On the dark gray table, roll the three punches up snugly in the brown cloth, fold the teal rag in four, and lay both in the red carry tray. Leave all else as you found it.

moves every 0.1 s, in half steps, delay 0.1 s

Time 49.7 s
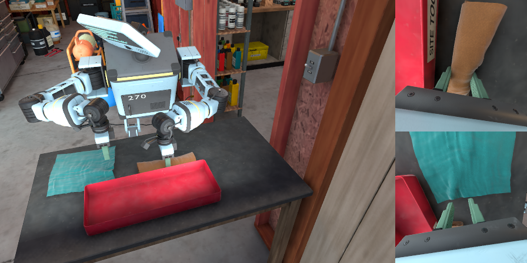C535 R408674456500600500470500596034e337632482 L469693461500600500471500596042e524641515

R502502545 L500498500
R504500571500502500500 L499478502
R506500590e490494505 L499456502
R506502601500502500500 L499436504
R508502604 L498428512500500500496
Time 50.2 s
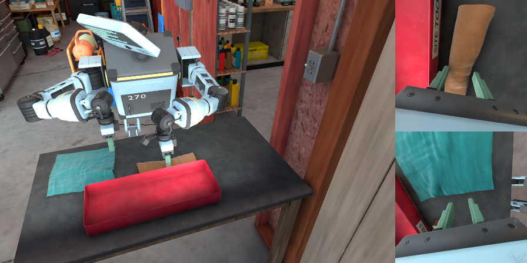C535 R410675476500600499472501596034e335631483 L469684461500600500471500596056e524637515

R508502604500502500500 L496444545
R506502597 L493466578500500500496e539486517
R504502575503502499500 L492484601500502500500e544496521
R504500550e513492494 L489496610502502501495e542504525
R503500524 L487502614502502501500e539502523
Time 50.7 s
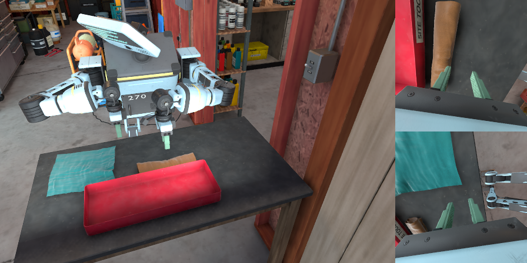C535 R412675499500600500474501596034e338631481 L467676482500600499472501596043e533634519

L487502614503502499495e532482519
R499502502 L489502614503502499500e528476518
L490502606502502501500
L491500583502502501500
L493502559
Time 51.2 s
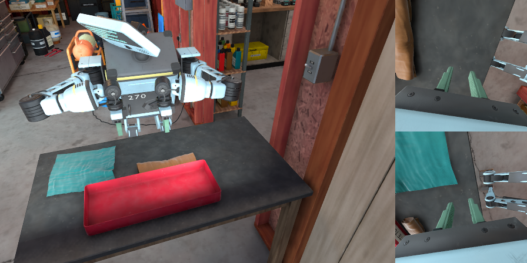C535 R412675500500600500473500596034e338631481 L465675510500600499473501596038e540631523

L496502530
hold
hold
hold
B500499500
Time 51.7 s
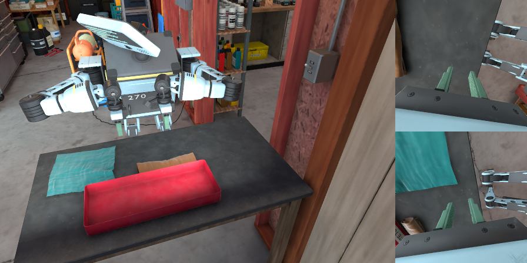C535 R412675500500600500473500596034e338631481 L464676514500600500473500596038e540631523

B500496500
B500491500
B501487499
B501482499
B501478499
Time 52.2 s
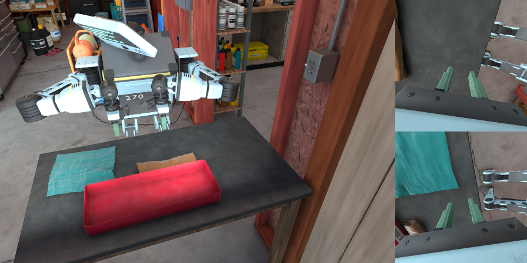C535 R407675498500600500474500596034e333631480 L459676512500600500474500596038e535631521

B501475499
B502472499
B502469499
B502467499
B502465499
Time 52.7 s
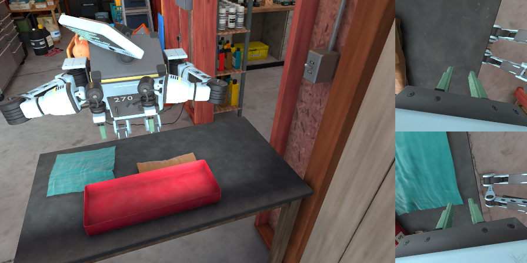C535 R391675493500600500474500597034e317631475 L444676507500600500474500597038e519631516

B502463498
B502463498
B502463499
B502463499
B502464499
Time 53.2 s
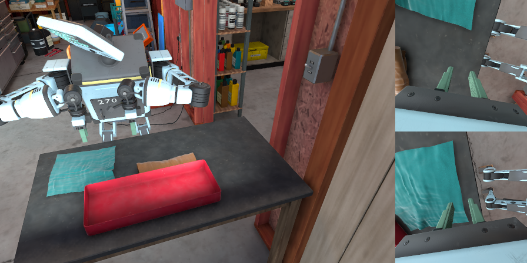C535 R372675487500600500475500597034e297631469 L424676500500600500475500597038e500631509

B502465498
B502467498
B501470499
B501473499
R502498501 B501476499
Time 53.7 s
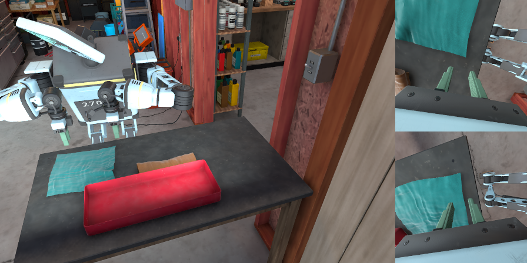C535 R354675481500600500475500597034e280631464 L407676495500600500475500597038e483631503

B501480499
B501484500
B501489500
B501493500
hold
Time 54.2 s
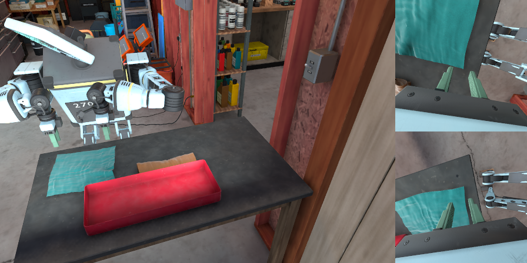C535 R347675479500600500475500597034e273631462 L399676492500600500475500597038e475631500

hold
hold
hold
hold
R500518500498500499500 L500518500498500499500
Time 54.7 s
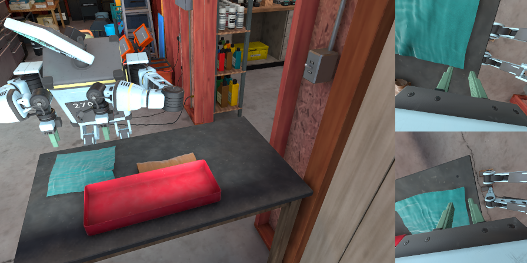C535 R347675479500600500475500597034e273631462 L399676492500600500475500597038e475631500

R502538501 L500538500
R502554501496500499500 L498554499496500499500
R502560501494500498500 L498560499496500499500
R499552502 L500552500496500499500
R499542502 L500542500
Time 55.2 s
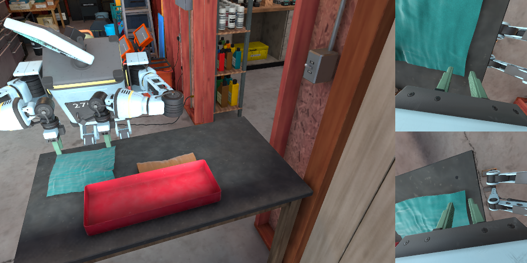C535 R347688479501600497475503597034e272639462 L399689492501600497475503597038e475639501

R500532500 L500532500
R500526500 L500526500
R500516500 L500514500
R500506500 L500506500
hold
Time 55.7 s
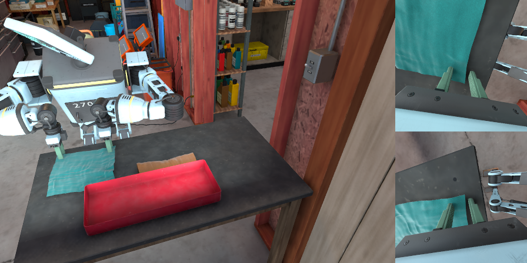C535 R347693479501600497475503597034e272642463 L399694492501600497475504597038e475642501

hold
R501506496498500499495 L501504496500500500492
R503506492498500499488 L503504492500500500485
R504506489 L503504491
R504506487500502500490 L503504492500500500490
R503506486500500500490 L501504490500500500490
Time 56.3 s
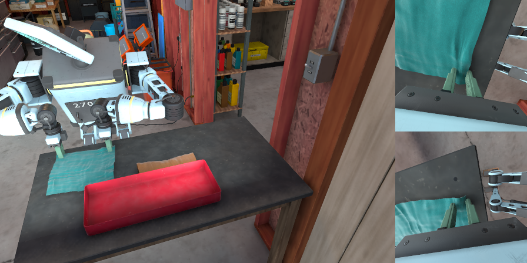C535 R347693478501600496475504597015e272642463 L399694491501600496475504597015e475642501

R501506492500500500496 L503504492500500500496
R501506492 L503504491
R503506492 L503504491
hold
hold
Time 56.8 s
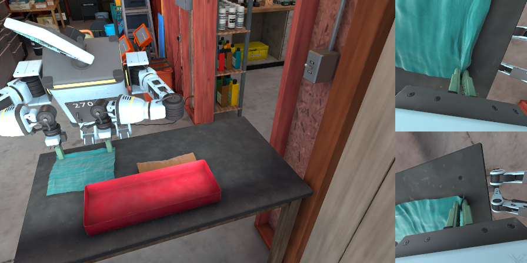C535 R348693476502600496476504597007e272642463 L400694489501600496475504597007e475642501

R499506497
hold
R499506497502500501497 L501506498500500500497
hold
hold
hold
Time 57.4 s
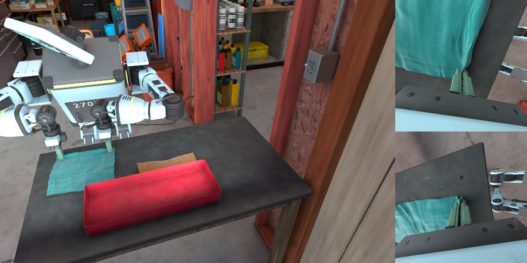C535 R348693476501600496476504597003e272642463 L400694489501600496475504597003e475642501

R500504500 L501502498
R501486498 L501486498502500501500
R501464498e501472496 L501462496
R501434496 L503432497
R501414496501500503500 L503414497e501444496
R502408494 L503408497502500501500e499440497
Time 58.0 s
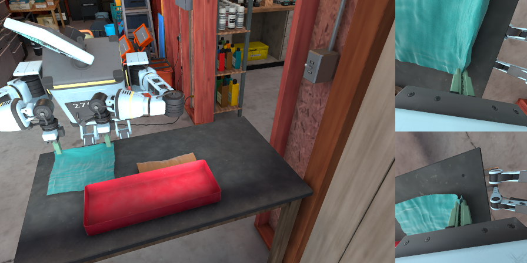C535 R348680475501600497476503597002e273634462 L400681488501600496475504597003e476634501

R503406492 L504406495e496442499
R502406494502500501500 L504406495503502499500e499426504
R502406494 L504404495503500499500
R502406494e508428509 L501404496502500501500e494424511
R504408495501500503500e506420513 L504408495504500501500e496414520
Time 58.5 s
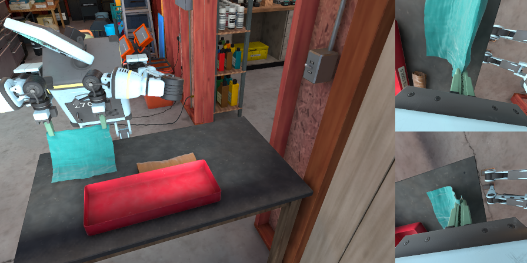C535 R349654473501600498475502597002e275618462 L401655487500600498475502597003e475615502

R504408495e504420518 L504408495e492424518
R502412494502500501500e507434517 L503412497e489444515
R502430494502500501500e509458511 L501430496e491450516
R501452496e509476505 L501452496e494454519
R501476498e506488502 L501476498502500501500e496472511
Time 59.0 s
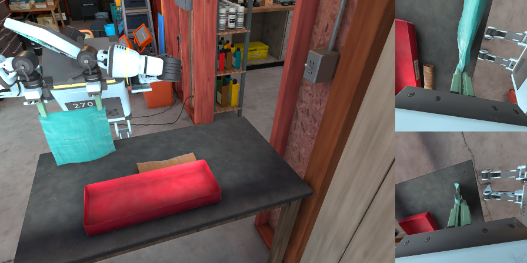C535 R350633472500600500475500597002e277603466 L402634485500600499475501597003e473598507

Re502496501 L502492501
hold
hold
hold
R504514480 L505514478
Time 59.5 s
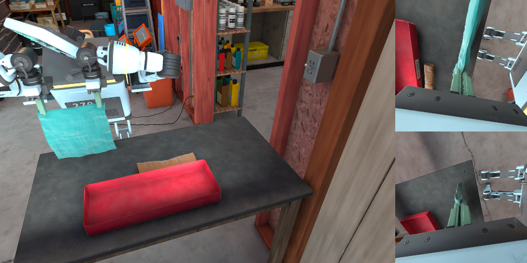C535 R350632472500600500475500597002e278602466 L402633486500600500475500597003e473597508

R512528458 L510528457
R519542437502500501500e508508494 L516542438
R520550427e508508494 L521550425
R522552423e515520488 L522554421
R522554421e522528484 L520554420
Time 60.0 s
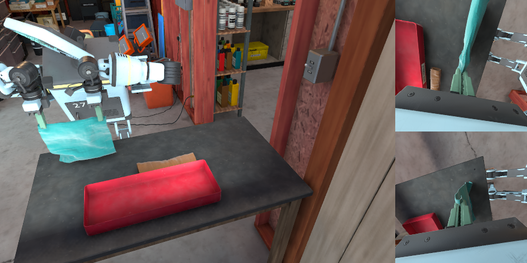C535 R354644456500600500475500597002e280607463 L406644469500600501475499597003e472606504

R522556421 L520554420
R522556421 L520554420
R524554422 L520554420e481524481
R525554420 L521554418
R525554420 L521552418
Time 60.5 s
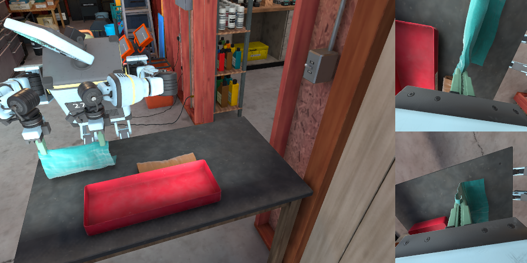C535 R360658434500600500475500597002e288615458 L412659447500600501475499597003e468614498

R522552423e540524488 L520552422
R519544437e534516492 L515542435
R515530454 L511530453
R508516475 L506518475
R503504491
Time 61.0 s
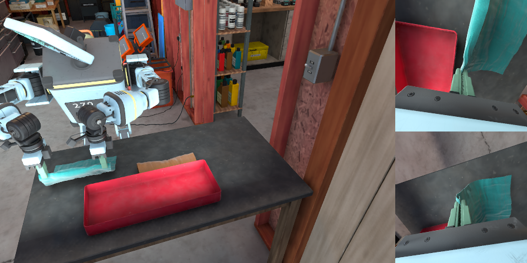C535 R363669419500600500475500597002e297620456 L416669432500600501475499597003e461620494

hold
hold
hold
R496504520504500501500 L496504520502500501500
R490508543506500500500 L490508541506500502500
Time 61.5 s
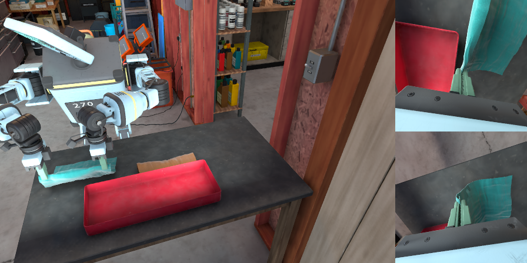C535 R363669420499600501475499597002e296620456 L415669434500600501475499597003e462620494

R485514563508500501500 L485514563508500503500
R482518572509498503500 L482518574509498503500e531504515
R482522572511498504500 L484524575511498504500
R483528570513500504500e478508503 L485528571514500503500
R483534564517500506500 L485534565518500504500
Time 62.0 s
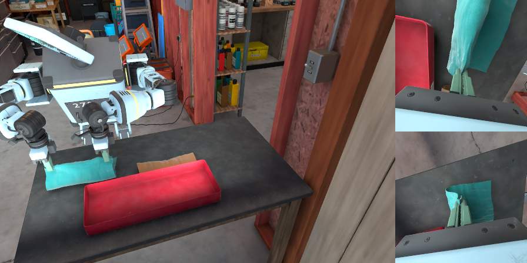C535 R359675439497599510475490596002e288623457 L411675452497600510475490596003e470623498

R484534556520500504500 L485534558520500504500
R485538552520500504500 L486538554519500506500
R485540550517500506500 L485540550517500506500
R488536542515500505500 L488536542515500505500
R490528535511500504500 L490528535514500503500
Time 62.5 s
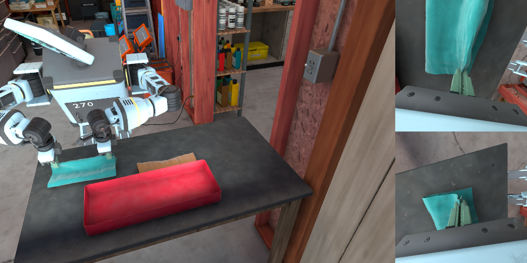C535 R356685453493596526475474593002e285630458 L407685467493596525476474593003e473631499

R494514519508500503500 L496516520
R498504506 L498506506502500501500e500496500
hold
hold
hold
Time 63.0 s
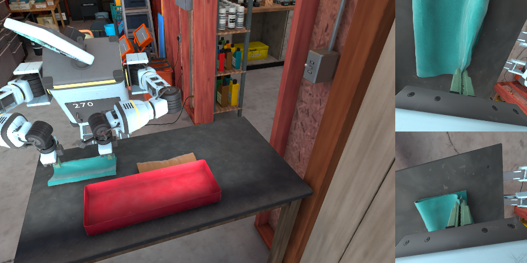C535 R355687455492595529476470592002e285631458 L407687469493596528476471592003e473632499

R500500500500500500523 L500500500500500500523
hold
hold
hold
R501488498 L501488498
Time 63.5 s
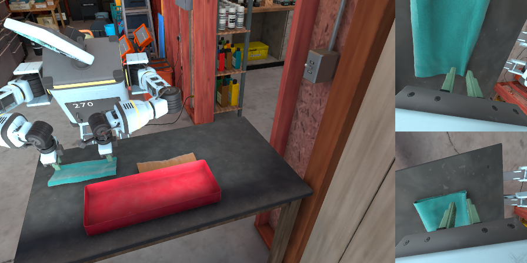C535 R355687455492595529476470592025e285631458 L407687469493596528476471592026e473632499

R503468492 L502468494
R511456487499490497500e513470498 L499458496497490501500
R523458482497476495500 L497468501493470502500
R537468479494458492505 L499482504489450501505
R546484477494442487500 L497494501487438502500
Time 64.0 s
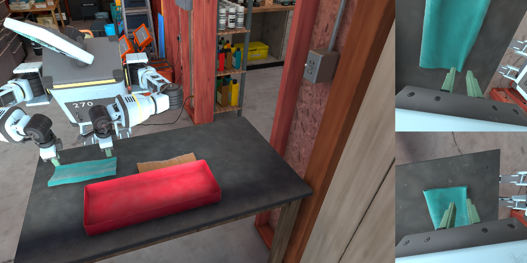C535 R360677451491596525459474587030e290626457 L407679469487597522457475586030e476628502

R551492475494434485504 L497498501485434501503
R555498474497432484500 L497502501486430497500e530484525
R557498475499430485503e552502496 L499502502487430496503
R556498477501430485500e549498499 L501504504485430493500
R558496479503432484503e551502500 L503504505485430493503
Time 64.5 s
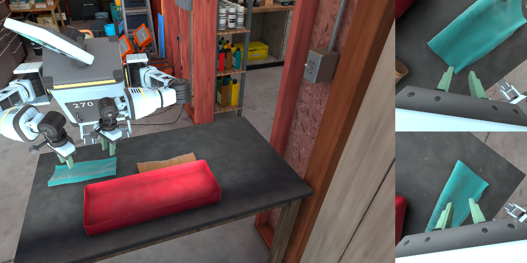C535 R374676444492598516412486544037e305626455 L406680469484599497412487545036e483624507

R556500483506432483500e548506501 L504506506488430492500
R555502487507430485503 L504508508491430489503
R554500491509430486500 L503506509492432487500
R561504499508442488500 L504504508493442489500
R577508509505460491500 L504504506496456492500
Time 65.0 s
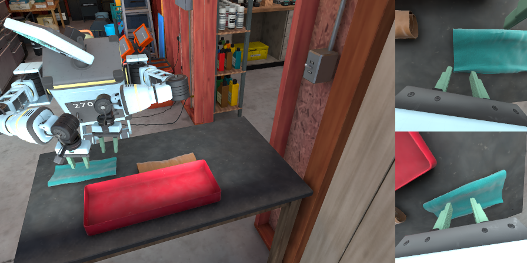C535 R390676441495598519401498484043e320629456 L407681471501598482401498486042e480620505

R589514523503478497500e589504523 L503504503497474495500
R592522539e587504529 L501502503499490497500
R579520541e573506528 L499500502500498500500
R559516532e555508525
R534510518499500497500e527504513
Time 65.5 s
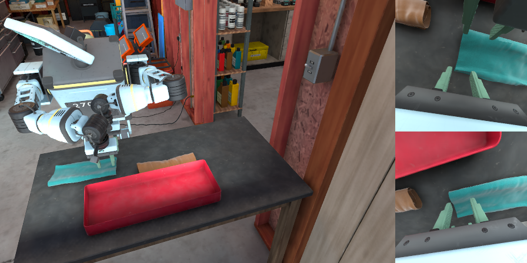C535 R411681449494598520403499474043e342630463 L408682472505598481403500474042e478620504

R514504509
hold
L500498500
hold
hold
R502520501498500506497 L503518492498500506497
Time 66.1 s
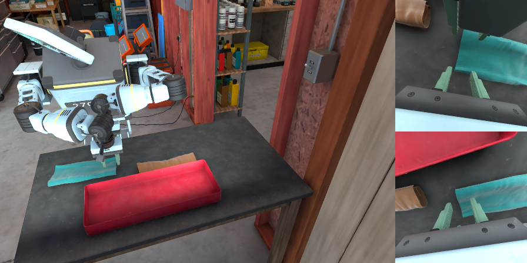C535 R413681450495598519403500474043e343631463 L408682472505598481403500475042e478620504

R502538501496500511500 L507536485497500509496
R503544503496500511500 L509544484497500509500
R502540501497500508500 L507542485497500508500
R500536500499500504500 L503536492498500506500
R500528500 L501528498
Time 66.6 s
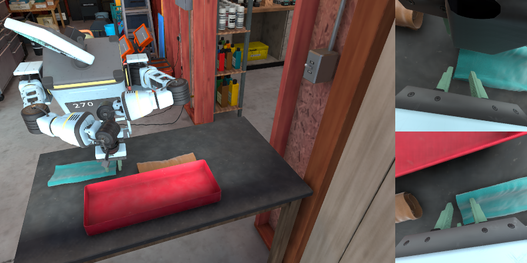C535 R414691451488598517404492474040e348635466 L409691469498598479404493474038e482628506

R499516502 L500516500
Le500496500
R500508500
hold
R500508500501500503491 L498506499502500501492
